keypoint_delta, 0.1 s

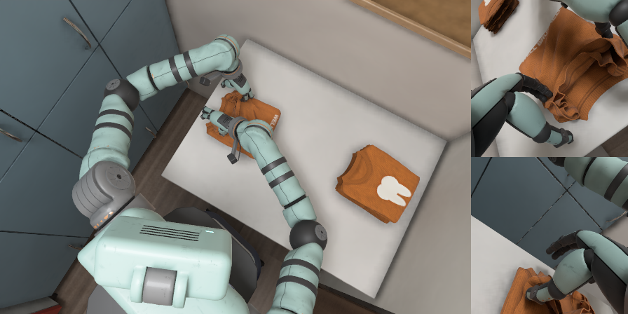R -67 1101 364, -26 95 15, -70 -30 65, 60, tips 13 3 104, 18 75 105, 4 76 105. L -5 1100 469, -27 95 16, -84 -31 45, 60, tips 12 -3 104, 18 -75 105, 4 -76 105. Base. Camera 1146, 0 97 23, 100 0 0

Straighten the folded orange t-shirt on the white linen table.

R487499508502501497497498504t500501500i500500500m500500500 L486499509504501497497498501t500499500i500500500m500500500 B500500500
